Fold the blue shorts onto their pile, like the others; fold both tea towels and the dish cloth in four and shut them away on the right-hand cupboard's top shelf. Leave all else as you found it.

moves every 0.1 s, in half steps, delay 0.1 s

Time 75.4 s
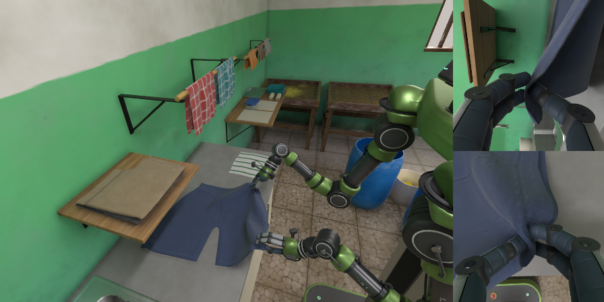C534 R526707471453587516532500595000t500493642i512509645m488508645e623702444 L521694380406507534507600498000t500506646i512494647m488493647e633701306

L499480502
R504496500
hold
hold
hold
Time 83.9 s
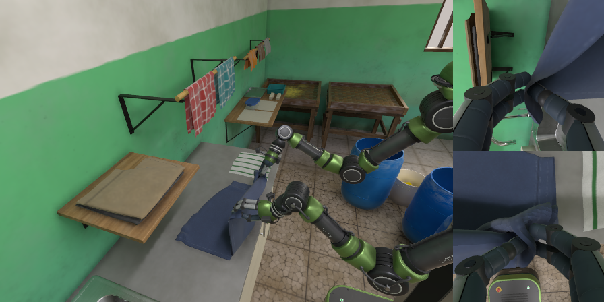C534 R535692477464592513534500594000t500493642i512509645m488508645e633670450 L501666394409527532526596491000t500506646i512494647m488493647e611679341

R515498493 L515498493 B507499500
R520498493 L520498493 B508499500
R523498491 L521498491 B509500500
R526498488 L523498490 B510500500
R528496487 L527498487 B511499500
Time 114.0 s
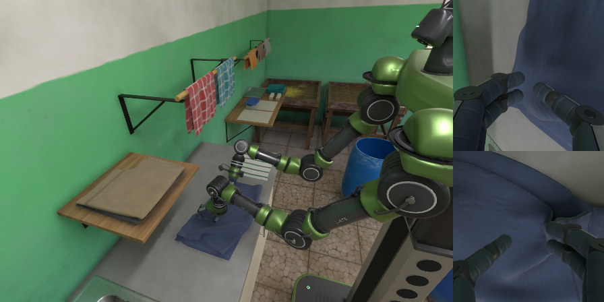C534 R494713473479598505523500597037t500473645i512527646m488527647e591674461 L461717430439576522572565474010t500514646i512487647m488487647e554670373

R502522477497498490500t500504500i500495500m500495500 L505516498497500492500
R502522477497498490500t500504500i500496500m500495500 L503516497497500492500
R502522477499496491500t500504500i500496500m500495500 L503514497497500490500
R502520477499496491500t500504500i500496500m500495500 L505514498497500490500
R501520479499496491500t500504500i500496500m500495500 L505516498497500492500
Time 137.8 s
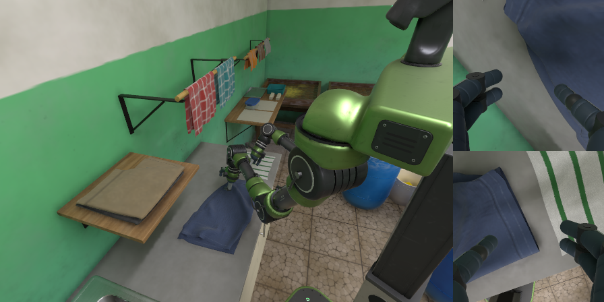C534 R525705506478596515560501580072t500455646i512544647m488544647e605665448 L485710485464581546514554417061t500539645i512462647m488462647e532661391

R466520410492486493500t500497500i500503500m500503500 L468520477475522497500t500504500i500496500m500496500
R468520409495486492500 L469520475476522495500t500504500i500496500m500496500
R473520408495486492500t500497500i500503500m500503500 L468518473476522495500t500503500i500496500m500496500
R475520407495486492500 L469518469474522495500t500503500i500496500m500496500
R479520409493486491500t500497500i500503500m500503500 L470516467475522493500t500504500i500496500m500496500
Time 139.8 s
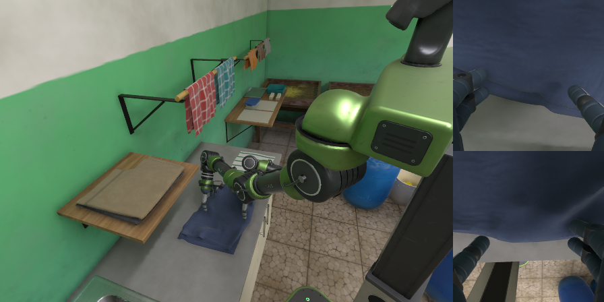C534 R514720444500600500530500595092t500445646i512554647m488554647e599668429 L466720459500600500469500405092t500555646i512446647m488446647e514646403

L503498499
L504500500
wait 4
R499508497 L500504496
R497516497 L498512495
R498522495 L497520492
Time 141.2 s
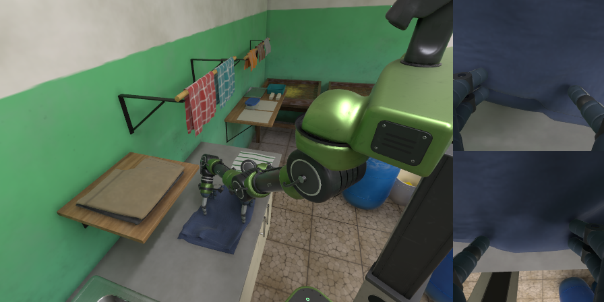C534 R512725443500600500530500595092t500445646i512554647m488554647e599668429 L465726458500600500470500405092t500555646i512446647m488446647e513644404

R501512498 L501510496
R503512499t500502500i500498500m500498500 L501508498
R503512499t500507500i500494500m500494500 L501508498
R503512499t500512500i500490500m500490500 L503508497
Rt500509500i500492500 L503506497
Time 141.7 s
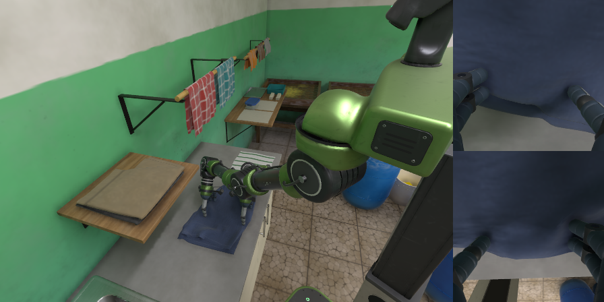C534 R512729443500600500530500595089t500447646i512553647m488553647e599667429 L465729458500600500470500405093t500555646i512446647m488446647e512642405

Ri500493500m500493500
Rt500504499i500494500m500493500
Rt500503499 Lt500499500
Li500500499m500499499
Ri500496500
Rt500504500i500494500m500494500 Lt500497500i500502500m500501500
Rt500508500i500491500m500491500 Lt500485500i500511501m500510501
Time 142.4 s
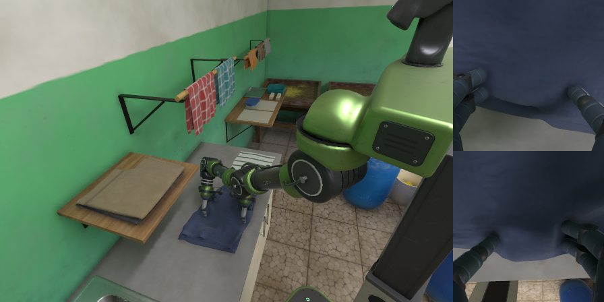C534 R512729443500600501530500595072t500456645i512545647m488545646e598667429 L465729458500600500470500405093t500556645i512446646m488446646e512642406

Rt500509500i500491500m500490500 Lt500475499i500518501m500518501
Rt500515498i500487499m500486499 Lt500470497i500524499m500524499
Rt500511498i500489499 Li500521498m500521498
Rt500506499i500493499m500493500 Lt500486497i500517498m500516498
Rt500496501i500501501m500501501 Lt500494499i500512499m500511499
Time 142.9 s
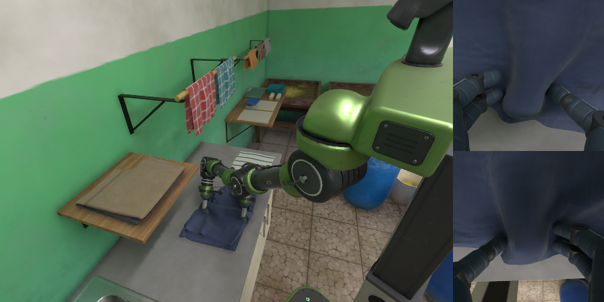C534 R512729443500600500530500595047t500469644i512534646m488533645e598667429 L465729459500600501470500405046t500528644i512465646m488466646e512642406

Rt500490502i500507501m500507501 Lt500498501i500507500m500506500
Rt500490501i500508501m500507501 Lt500500502i500504501
R503504499t500491501i500508501m500508501 Lt500501502m500501501
Rt500494500i500506500m500507501
Ri500505501m500506501
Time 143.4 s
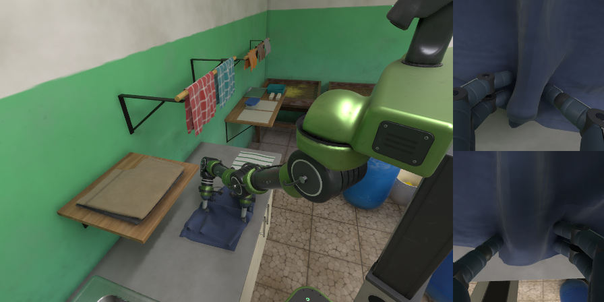C534 R512729443500600500530500595059t500461645i512537646m488536646e598667429 L465729458500600500470500405032t500523644i512474645m488475645e512642406

Rt500500501i500502501m500502501
Rt500506500i500496500m500496500 Lt500504501i500498501m500497501
Rt500515498i500489499m500489499 Lt500513501i500490501m500488501
Rt500523495i500482497m500482497 Lt500520501i500483501m500482501
Rt500520495i500483497m500483497 Lt500519500i500481500m500481500
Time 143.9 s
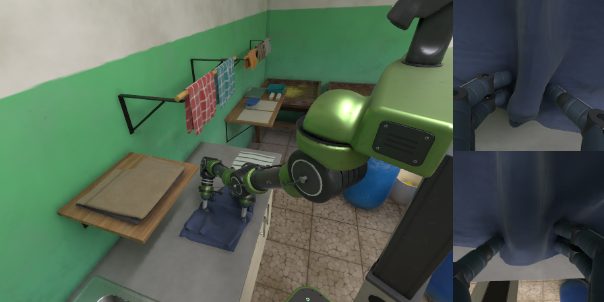C534 R512729443500600500530500595056t500463645i512536646m488536646e598667429 L465729458500600500470500405037t500527645i512473646m488474646e512641406

Rt500511498i500489499m500488499 Lt500516500i500482501m500483500
Rt500503501 Lt500511499i500486500m500487499
Rt500499502m500498501 Lt500508499i500489500m500490500
Rt500499502i500498501m500499501 Lt500501500i500497500m500498500
Rt500497501i500501501m500502501 Lt500491500i500506500m500507500
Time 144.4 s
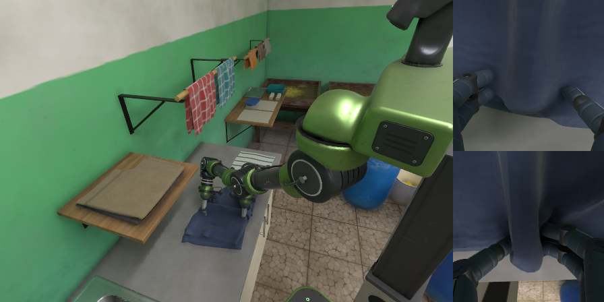C534 R512729443500600500530500595025t500479643i512522645m488521645e598667429 L465729458500600500470500405081t500550645i512453646m488451646e512642406

Rt500491502i500507502m500508502 Lt500479499i500517500m500517500
Rt500486502i500513502m500514502 Lt500470495i500524498m500525498
Rt500486501i500513501m500514501 Lt500473494i500523497m500523497
Rt500488501i500513501m500514501 Lt500483497i500517498m500517498
Rt500491500i500511500m500511501 Lt500495500
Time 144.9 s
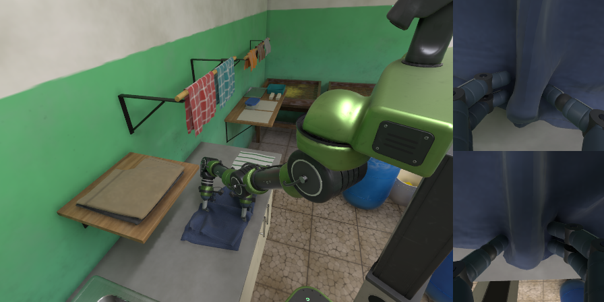C534 R512729443500600500530500595048t500466645i512531646m488531646e598667429 L465730458500600500470500405029t500520641i512475644m488475644e512642406

Ri500509500m500509501 Lt500501503i500505501m500504501
Rt500499500i500503500m500503501 Lm500501501
Rt500508499i500494500m500495500 Lt500505503i500498502m500497502
Rt500519496i500485498m500486498 Lt500513502i500489502m500488502
Rt500528493i500478496m500478496 Lt500520502i500482502m500482502
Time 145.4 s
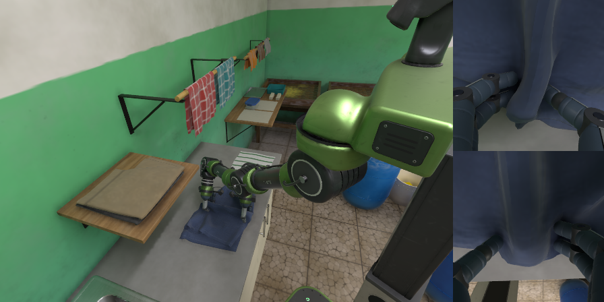C534 R512729443500600500530500595054t500464645i512535646m488536646e598667429 L465729458500600500470500405025t500521644i512479645m488480645e512641406

Rt500524493i500480496m500479496 Lt500519501i500481501m500481501
Rt500512497i500487498m500487498 Lt500516501i500482501m500483501
Rt500501502i500494501m500495501 Lt500511500i500485501m500487500
Rt500496504i500499502m500500502 Lt500508500i500488501m500490500
Rt500496504i500500502m500501502
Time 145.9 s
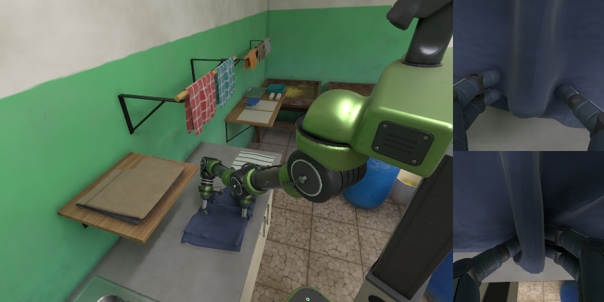C534 R512730443500600500530500595012t500487640i512516643m488516643e598667429 L465729458500600500470500405065t500542646i512461646m488460646e512642406

Rt500497502i500501501m500502501 Lt500499500i500499500m500499500
Rt500493502i500506502m500506502 Lt500486499i500511500m500511500
Rt500487502i500513502m500513502 Lt500475496i500519498m500520498
Rt500485502i500515502m500515502 Lt500471493i500524496m500524496
Rt500487501i500515501m500515501 Lt500476493i500521496m500522496
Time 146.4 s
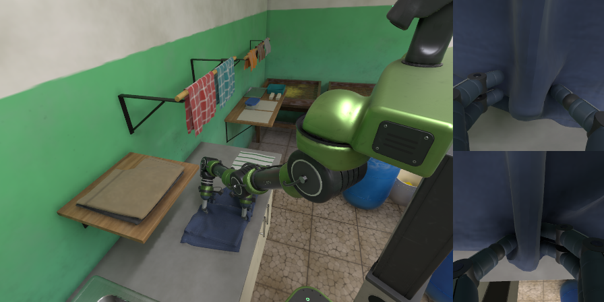C534 R512729443500600500530500595028t500476645i512521646m488521645e598667429 L465729458500600500470500405045t500530644i512469645m488467646e512642406

Rt500490501i500513501m500513502 Lt500488497i500513498m500513498
Rt500493500i500511500m500511501 Lt500499502i500506501m500505501
Rt500495500 Lt500504504i500501502m500500502
Rt500501499i500501500m500501500
Rt500514498i500490499m500490499 Lt500508503i500493502m500493502
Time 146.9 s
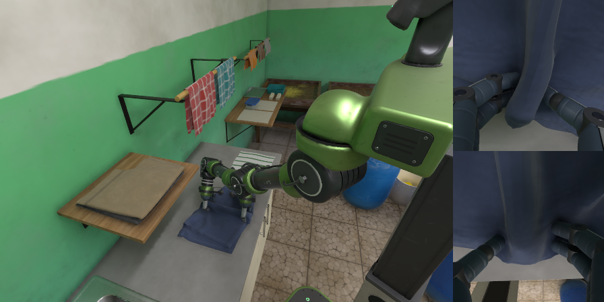C534 R512729443500600500530500595053t500464645i512535646m488534646e598667429 L465730458500600500470500405017t500517642i512483644m488483644e512642406

Rt500524494i500481497m500482497 Lt500515503i500486502m500486502
Rt500527491i500478495m500478495 Lt500518502i500482502m500483502
Rt500519493i500483496m500483496 Lt500516502i500483502m500484502
Rt500507499i500492499m500491499 Lt500512501i500485502m500487501
Rt500498504i500498502m500498502 Lt500508500i500488501m500490500
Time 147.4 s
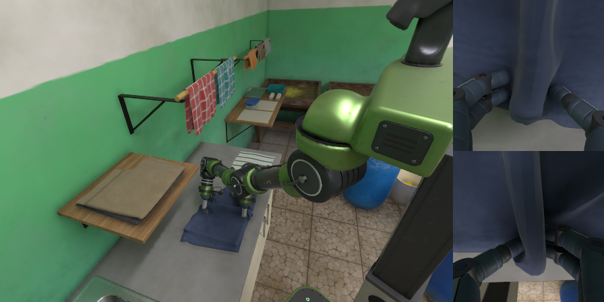C534 R512730443500600500530500595008t500490638i512514642m488515642e598667429 L465729458500600500470500405049t500535645i512469646m488468646e512642406

Rt500495504i500501502m500501502 Lt500506500i500490501m500492500
Rt500496503 Lt500499499i500499500m500500501
Rt500493503i500505502m500506502 Lt500486498i500511499m500512499
Rt500488502i500511502m500511502 Lt500475494i500519497m500520497
Rt500487502i500513502m500513502 Lt500472492i500523495m500523495
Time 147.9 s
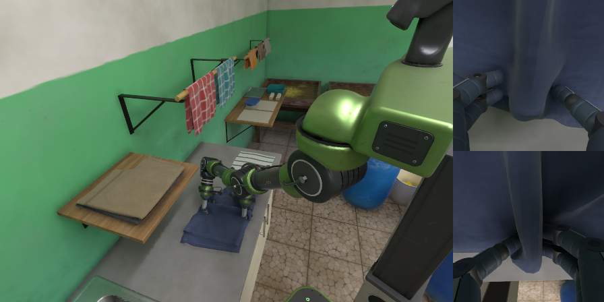C534 R512730443500600500530500595014t500484643i512515644m488515644e598667429 L465729458500600500470500405056t500537645i512465646m488463647e512642406

Rt500488502i500513502m500513502 Lt500479494i500518496m500519496
Rt500491502i500511502m500511502 Lt500492499i500510499m500510499
Rt500493501i500509502m500510502 Lt500501503i500503502m500503501
Ri500508501 Lt500504504i500500502m500499502
Rt500502499i500501500m500501500 Lt500504503i500499502
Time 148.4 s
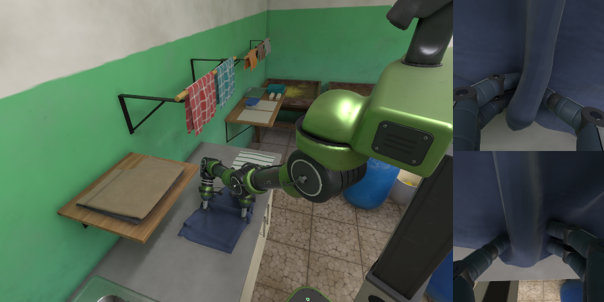C534 R512729443500600500530500595043t500468646i512529647m488529646e598667429 L465730458500600500470500405011t500513641i512486644m488485644e512642406

Rt500513497i500492499m500492499 Lt500507503i500494502m500494502
Rt500522493i500484496m500484496 Lt500513502i500487502m500489502
Rt500527490i500478494m500479494 Lt500515502i500485502m500486502
Rt500518494i500484496m500484496 Lt500514502i500485502m500487502
Rt500506499i500493499m500493499 Lt500510502i500487502m500489502
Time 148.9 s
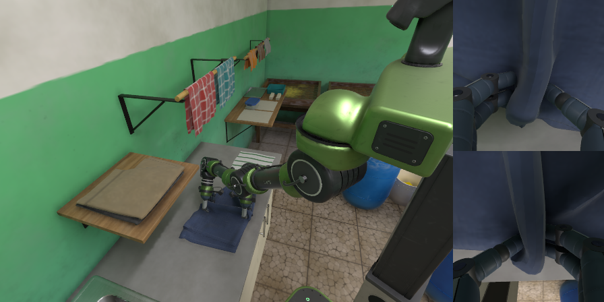C534 R512730443500600500530500595014t500486640i512517644m488517643e598667429 L465729458500600500470500405030t500525644i512479645m488477645e512642406

Rt500498503i500498501m500499502 Lt500507501i500489502m500491501
Rt500497503i500500501m500500502 Li500490502
Rt500497502i500500501m500501501 Lt500498500i500499501m500501500
Rt500495502i500504501m500504501 Lt500486497i500510498m500511498
Rt500490503i500508502m500509502 Lt500476493i500518496m500520496
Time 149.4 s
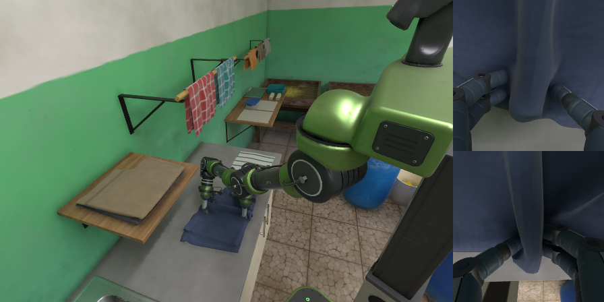C534 R512729443500600500530500595011t500486643i512514644m488514644e598667429 L465729458500600500470500405048t500533646i512469646m488468647e512642406

Rt500489503i500510502m500510502 Lt500473490i500521494m500522494
Rt500490502i500510502m500510502 Lt500482494i500515497m500516496
Rt500492501i500509502m500509502 Lt500495500i500506500m500507500
Rt500494501i500508502m500508502 Lt500502504i500501502m500501502
Rt500495501i500507502m500508502 Lt500504504i500500502m500500502
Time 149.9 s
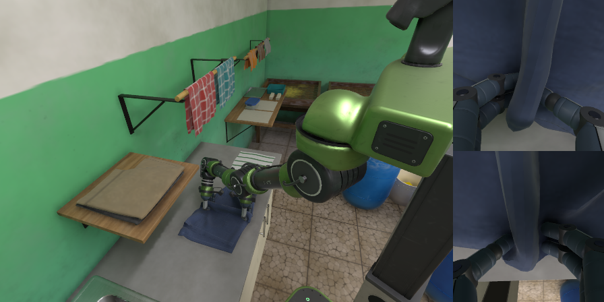C534 R512729443500600500530500595032t500474645i512523646m488523646e598667429 L465730458500600500470500405008t500511640i512486643m488486644e512642406

Rt500501500i500501501m500502501 Lt500503502i500499501
Rt500511497i500493499m500493499 Lt500505501i500496501m500496501
Rt500521493i500485496m500485496 Lt500510502i500491502m500491502
Rt500524490i500481494m500481494 Lt500512502i500489502m500489502
Rt500516494i500486496m500486496 Lt500511502i500489502m500489502
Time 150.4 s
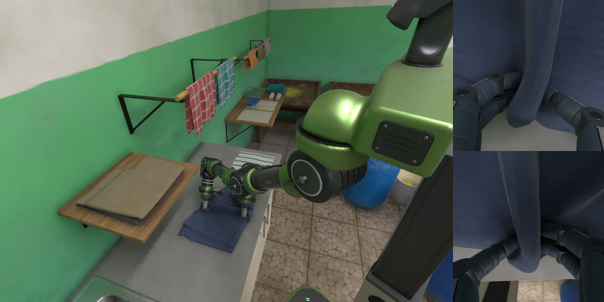C534 R512729443500600500530500595015t500485642i512517645m488517644e598667429 L465729458500600500470500405019t500519644i512483645m488483645e512641406

Rt500505499i500494499m500494499 Lt500508501i500489502m500490501
Rt500499502i500498501m500499501 Lt500506501i500491502m500492501
Rt500498502i500500501m500501501 Li500492502m500493501
Rt500498502m500501501 Lt500499500i500498501m500499500
Rt500496502i500503501m500503502 Lt500487496i500509498m500510498
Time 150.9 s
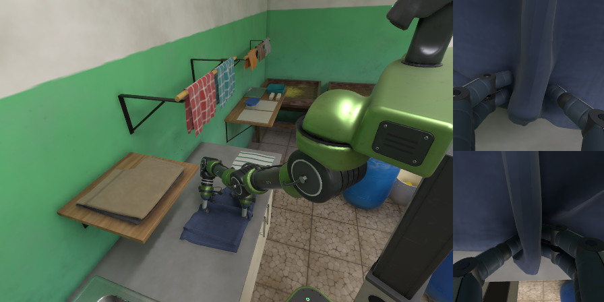C534 R512729443500600500530500595009t500487642i512513645m488513644e598667429 L465729458500600500470500405038t500529645i512475646m488473646e512642406

Rt500493502i500506501m500506502 Lt500477492i500517495m500518495
Rt500492502i500508502m500508502 Lt500475490i500520494m500521494
Rt500492502i500508502m500508502 Lt500482493
Rt500494502i500507502m500508502 Lt500494499i500507499m500507499
Rt500497501i500504502m500505502 Lt500496500i500505500m500505500
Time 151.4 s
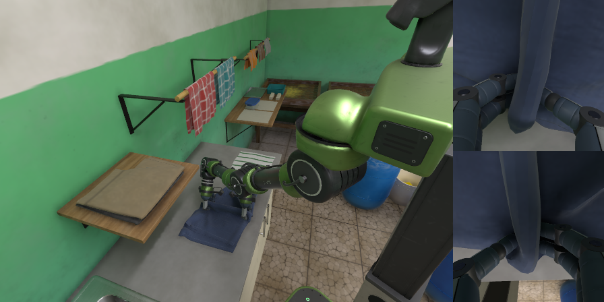C534 R512729443500600500530500595022t500479645i512518646m488518645e598667429 L465730458500600500470500405006t500510640i512488643m488487643e512642406

Rt500502500i500500501m500501501 Lt500501502i500500501m500501501
Rt500508497i500495499m500495499 Lt500507503i500494502m500495502
Rt500514495i500491497m500491497 Lt500510504i500492503m500492503
Lt500510504i500491503m500491503
Rt500505499i500496499m500496499 Lt500508503i500491503m500492502
Rt500499501i500499501m500499501 Lt500506501i500492502m500493501
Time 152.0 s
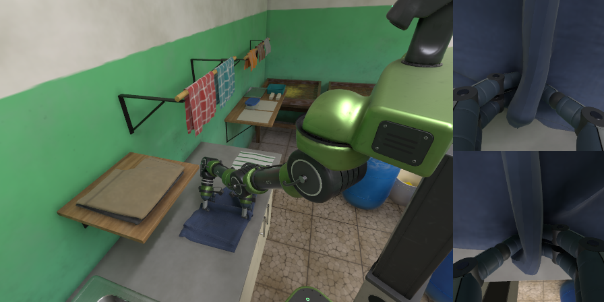C534 R512730443500600500530500595009t500488642i512514644m488513644e598667429 L465729458500600500470500405019t500519645i512484645m488483646e512642406

Rt500498501i500500501m500501501 Lt500505501i500493502m500494501
Rt500499501m500500501 Lt500498499i500499500m500501500
Rt500499501i500501501m500501501 Lt500488496i500507498m500509498
Rt500498501 Lt500478492i500515495m500516495
Lt500474488i500519493m500520492
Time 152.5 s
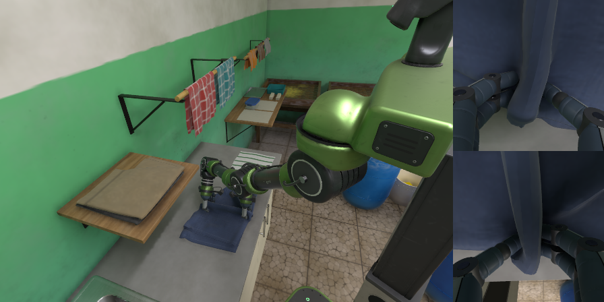C534 R512729443500600500530500595011t500486644i512514645m488513645e598667429 L465729458500600500470500405023t500520645i512481646m488480646e512642406

Rm500502501 Lt500483492i500514495m500514495
Rt500499501i500502501 Lt500491497i500508498m500508498
Rt500501500i500500501m500500501 Lt500492497
Rt500506498i500497499m500497499
Rt500510496i500493498m500494498 Lt500492497i500507498m500507498
Rt500508497i500495498 Lt500494498i500505499m500506499
Rt500510496i500492497m500492498 Lt500489495i500509497m500510497
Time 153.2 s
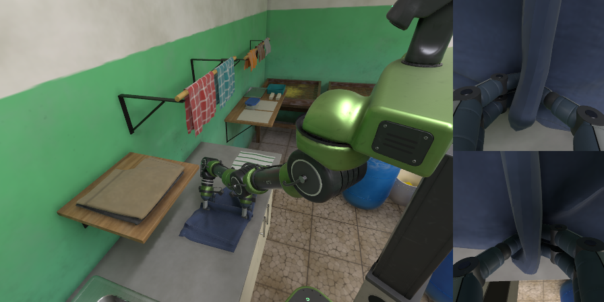C534 R512729443500600500530500595008t500487643i512513645m488512645e598667429 L465730458500600500470500405005t500511642i512488644m488488644e512642406

Rt500517491i500486494m500486494 Lt500482491i500515494m500515494
Rt500520490i500484493m500484493 Lt500481490m500515493
Li500515494m500515493
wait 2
R503494497 L504492495
R505486498 L506484496
R506480496 L506476496
R508476497 L508474495
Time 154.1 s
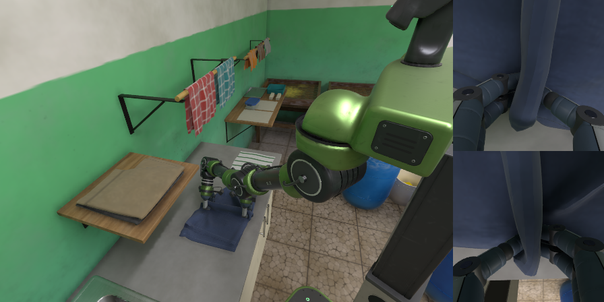C534 R513729443500600500530500595004t500490642i512511644m488511644e599668429 L465729458500600500470500405004t500510642i512489644m488489645e512643405

R508474497 L508472495
R508474497 L510474495
R508474497 L508472497
R508476497 L508474497
R508476497 L508474497
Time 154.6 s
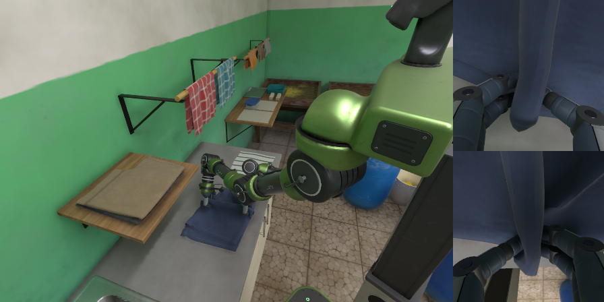C534 R514724443500600500530500595004t500490642i512511644m488511644e600668428 L466723458500600500470500405004t500510642i512489645m488489644e515647402

R507474498 L508474497
R508474497 L508476497
R508476497 L508476497
R505484498 L506482496
hold
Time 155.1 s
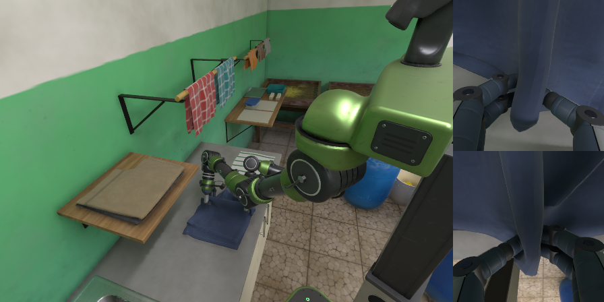C534 R515718442500600500530500595004t500490642i512511644m488511644e601669428 L467718457500600500470500405004t500510642i512489645m488489644e516650400

R503496499
L503498499
hold
hold
R507500503508498497500 L506498500507498498500
R512500509515496495500 L509500504515496495500
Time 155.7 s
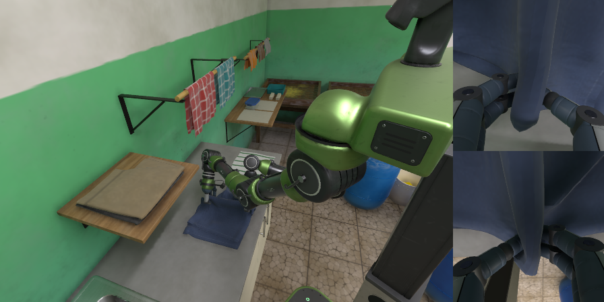C534 R515717442500600500530500595004t500490642i512511644m488511644e601669428 L468717457500600500470500405004t500510642i512489645m488489644e517650399

R515500512520494493500 L514502503520496493500
R517500513522494493500 L516502504522496493500
R521500517521494495500 L519500507522494493500
R526500521519494494500 L523500513519494494500
R529500526519494494500 L526500516519494494500
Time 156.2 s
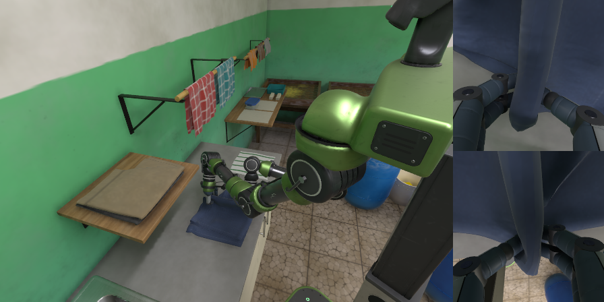C534 R519718446504599515526485595004t500490642i512511644m488511644e602669426 L471718459504599515474515405004t500510642i512489645m488489645e518655394

R531500527519494494500 L528500517519494496500
R531500527519494496500 L528500517519494496500i500516493
R531500527519494496500i500484493m500484493 L528498515519494496500
R531500527519494496500 L528498517519494496500t500482491
R529500524519496496500 L527500514517496496500
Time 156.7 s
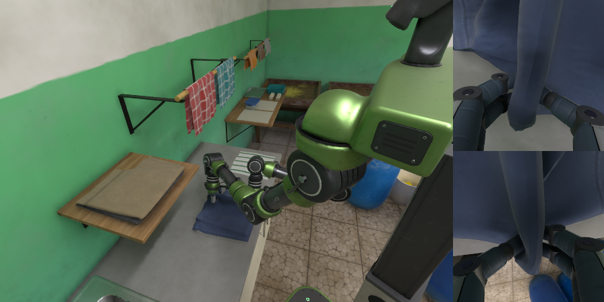C534 R525718452507596528521471593004t500490642i512511645m488512645e606670425 L476718463506596528479529407004t500510642i512488645m488489645e521658390

R521500517m500483493 L519498512512496496500
R512500509507498498500 Lm500516493
hold
hold
hold
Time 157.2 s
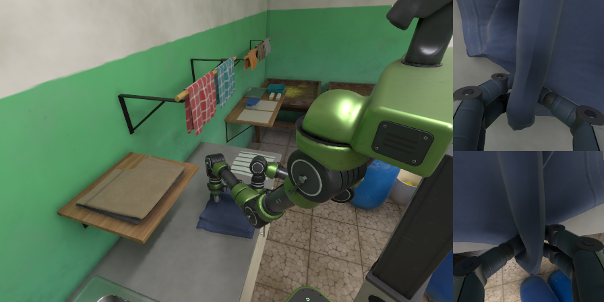C534 R528718455507593535518464591004t500490642i512511645m488512645e608671424 L479718465508593535482536408004t500509642i512488645m488488645e523660387

hold
R503488497e497490501 L503488497e499490502
R503472499e497472501 L503472497e499472502
R503452499e497456501 L503452499e499456502
R503440499e495448502 L501440498e499448504
R503438499e495448502 L501436498e499446504
